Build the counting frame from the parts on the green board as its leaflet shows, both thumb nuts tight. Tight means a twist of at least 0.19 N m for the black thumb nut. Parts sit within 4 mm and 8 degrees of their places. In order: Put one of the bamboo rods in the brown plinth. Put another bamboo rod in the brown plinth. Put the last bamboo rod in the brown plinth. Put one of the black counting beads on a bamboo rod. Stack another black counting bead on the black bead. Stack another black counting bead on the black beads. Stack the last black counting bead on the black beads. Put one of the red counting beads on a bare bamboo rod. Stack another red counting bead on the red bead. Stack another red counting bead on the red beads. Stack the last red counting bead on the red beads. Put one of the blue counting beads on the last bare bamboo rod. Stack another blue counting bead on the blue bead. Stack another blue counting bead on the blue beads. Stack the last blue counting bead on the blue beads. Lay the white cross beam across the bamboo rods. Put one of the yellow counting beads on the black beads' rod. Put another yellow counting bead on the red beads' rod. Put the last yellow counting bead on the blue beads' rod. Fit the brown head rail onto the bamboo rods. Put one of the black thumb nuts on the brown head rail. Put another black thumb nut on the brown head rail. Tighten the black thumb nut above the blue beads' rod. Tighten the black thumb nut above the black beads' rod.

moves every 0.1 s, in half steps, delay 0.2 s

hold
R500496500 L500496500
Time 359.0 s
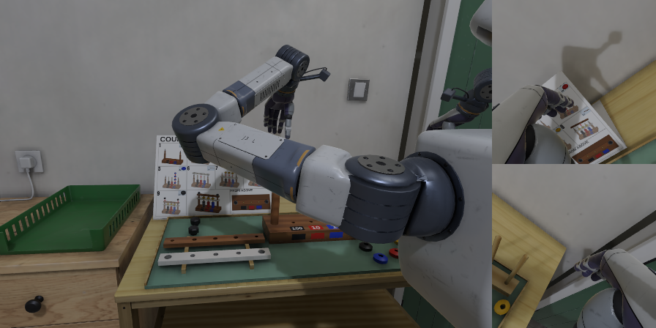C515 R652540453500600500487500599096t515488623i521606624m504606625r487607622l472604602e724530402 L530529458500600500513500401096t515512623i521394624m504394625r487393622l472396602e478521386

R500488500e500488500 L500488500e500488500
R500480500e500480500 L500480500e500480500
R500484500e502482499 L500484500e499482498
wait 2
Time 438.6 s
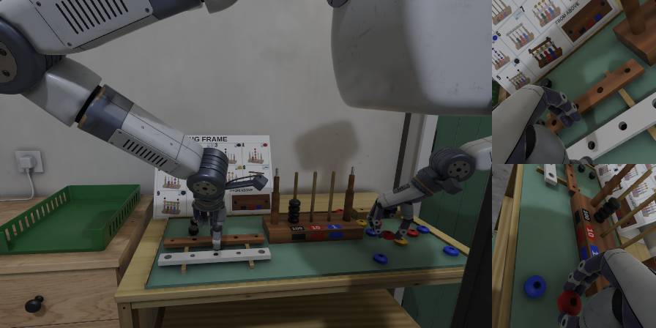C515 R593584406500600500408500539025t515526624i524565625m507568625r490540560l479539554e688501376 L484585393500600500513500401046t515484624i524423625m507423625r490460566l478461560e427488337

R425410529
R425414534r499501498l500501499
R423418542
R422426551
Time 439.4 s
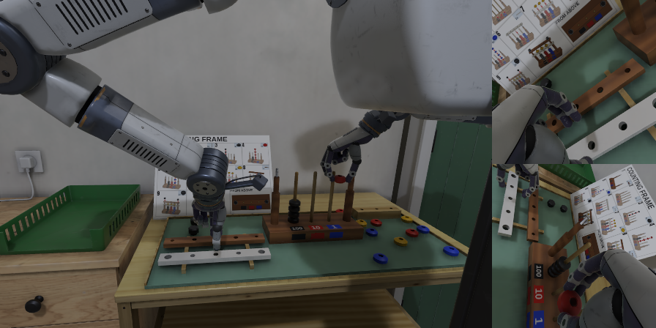C515 R561550424500600500408500538025t515526624i524565625m506568625r490543556l478541551e665505402 L484585393500600500513500401046t515484624i524423625m507423625r490460566l478461560e427488337

R457492541
R479510521
hold
R500504500
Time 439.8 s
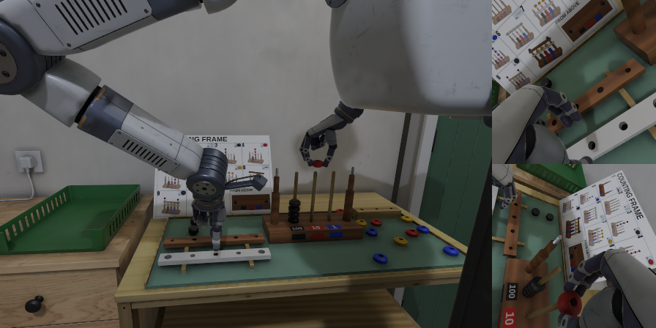C515 R552546433501600500408501538025t515526624i524565625m506568625r490543556l478541551e656503409 L484585393500600500513500401046t515484624i524423625m507423625r490460566l478461560e427488337

hold
hold
R499506498
R498512496
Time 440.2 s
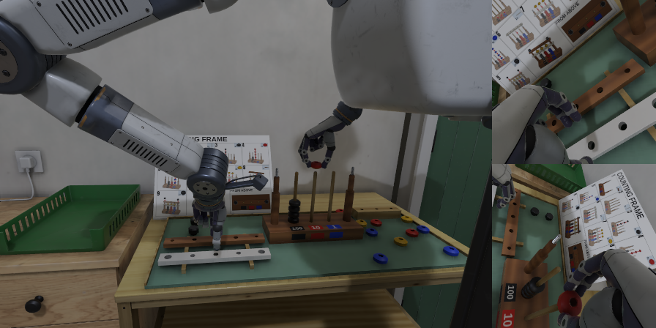C515 R551547433500600500408500538025t515526624i524565625m506568625r490543556l478541551e655504409 L484585393500600500513500401046t515484624i524423625m507423625r490460566l478461560e427488337

R498518496
R499524498
R500546500
R500566500
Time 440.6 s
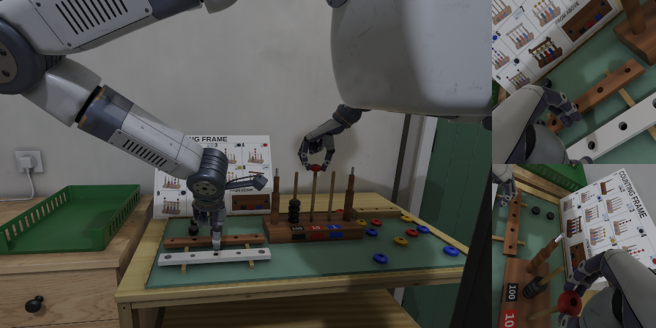C515 R551550433500600500408500538025t515526624i524565625m506568625r490543556l478541551e655505408 L484585393500600500513500401046t515484624i524423625m507423625r490460566l478461560e427488337

R500576500
R502570499t501511498i499494499m500495499
R502548499t500504499i500498499m500498499
R500522500t500499500i500501500m500501500
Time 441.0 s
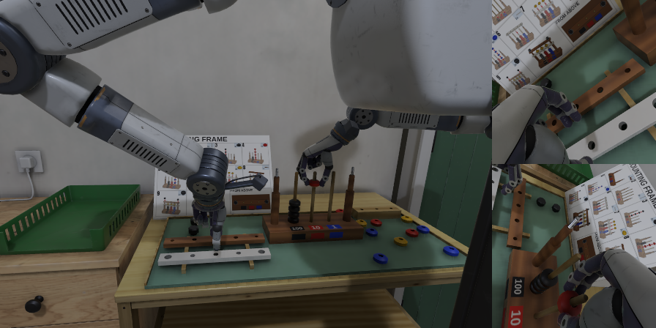C515 R551562433500600500408500538026t515526624i524565626m506568625r490543556l478541551e654510405 L484585393500600500513500401046t515484624i524423625m507423625r490460566l478461560e427488337

Rt500497500i500503500m500503500
Rt500495500i500505500m500505500
Rt500491500i500511500m500510500r500498504l500500503
Rt500494500i499509500m500506500r500499503l500499503
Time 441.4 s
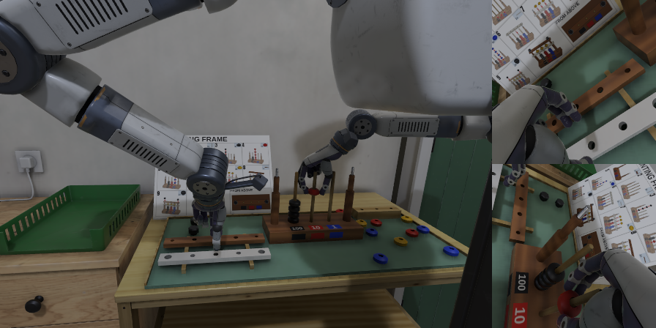C515 R551567433500600500408500538031t515523625i524568626m506570625r490543556l478541551e653512404 L484585393500600500513500401046t515484624i524423625m507423625r490460566l478461560e427488337

Ri499505500r500498506l501498506
Rr500499504l500499503
R500486500r500500504l500500503
R500458500r500500502l500500502
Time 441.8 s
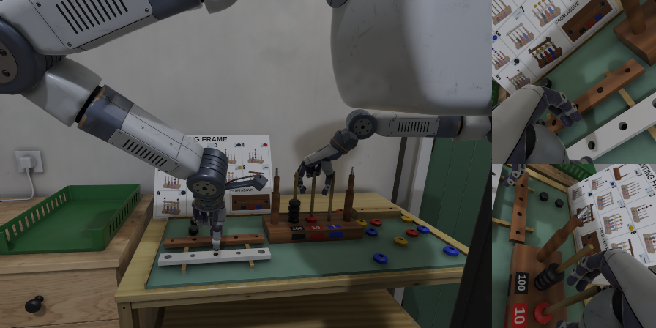C515 R551567433500600500408500538045t515517625i524577626m506577625r490541561l478539556e653512404 L484585393500600500513500401046t515484624i524423625m507423625r490460566l478461560e427488337

R502428499r500500502
R505406497r500500502l501500502e514460524
R523410487r500500502
R546436471r500499501l501500501
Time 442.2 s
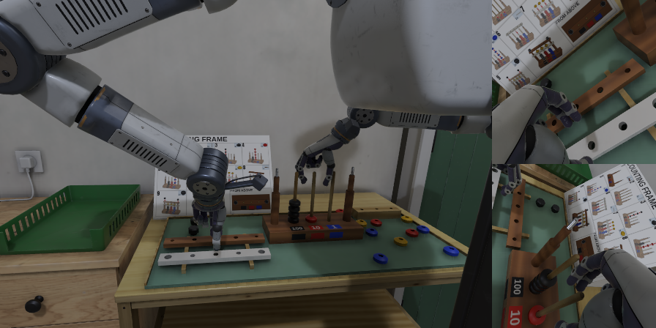C515 R551554432500600500408500538046t515516625i524577626m506577625r490541564l478539558e655507407 L484585393500600500513500401046t515484624i524423625m507423625r490460566l478461560e427488337

R568476456r500499501 L500500500
R582512449
R589536455
R597548466
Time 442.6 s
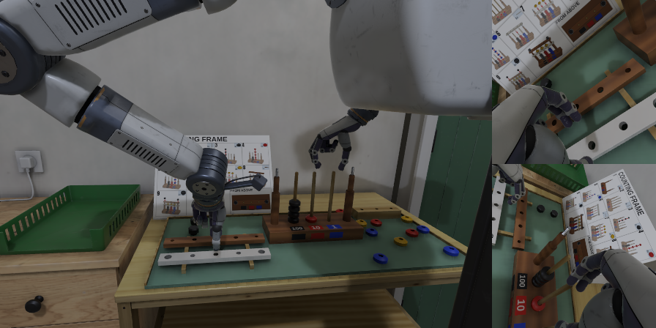C515 R561547426500600501408500539046t515516625i524577626m506577625r490540566l479539559e663503404 L484585393500600500513500401046t515484624i524423625m507423625r490460566l478461560e427488337

R599550483
R600550500
R599548512
R600548518
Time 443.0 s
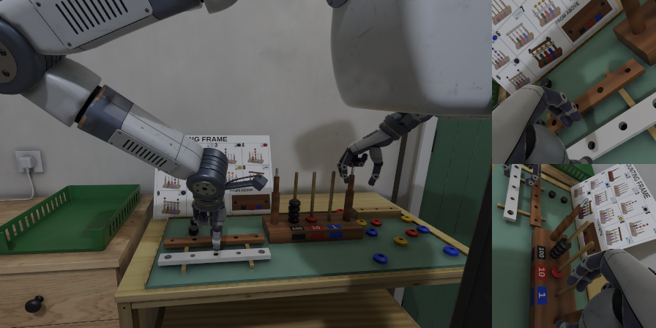C515 R583557421500600500408500538046t515516625i524577626m506577625r490540566l479539559e683497388 L484585393500600500513500401046t515484624i524423625m507423625r490460566l478461560e427488337

R602548522
R601546525
R600546523
R598546524
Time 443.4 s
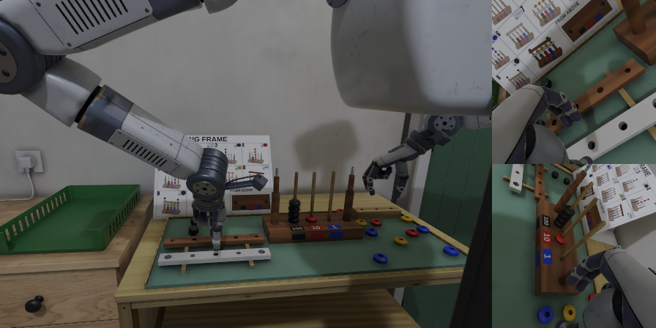C515 R601566424500600500408500538046t515516625i524577626m506577625r490540566l479539559e691490381 L484585393500600500513500401046t515484624i524423625m507423625r490460566l478461560e427488337

R597552522
R590562521500498500500
R570568515
R540568509
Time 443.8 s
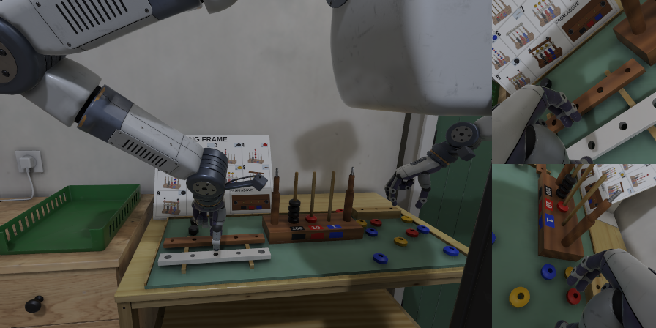C515 R620575429500600500408500539046t515516625i524577626m506577625r490540566l479539559e695484376 L484585393500600500513500401046t515484624i524423625m507423625r490460566l478461560e427488337

R516552506
R504528503
hold
hold
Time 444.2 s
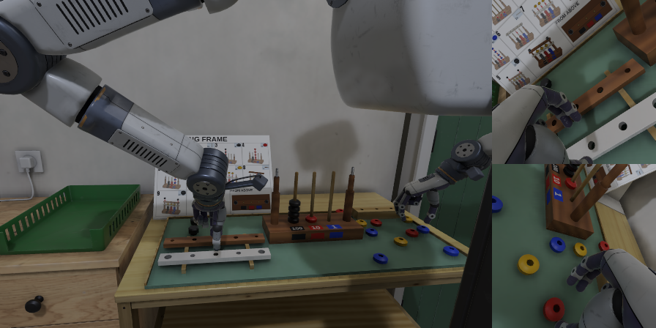C515 R628587431500600500408500538046t515516625i524577626m506577625r490540566l479539559e694489376 L484585393500600500513500401046t515484624i524423625m507423625r490460566l478461560e427488337

R499518498e494506510
R500538500t500501500i500499500
R500550500t501506499i500497499m500498500r500500499
R500548500t500505500i500495500m501496500r499500500
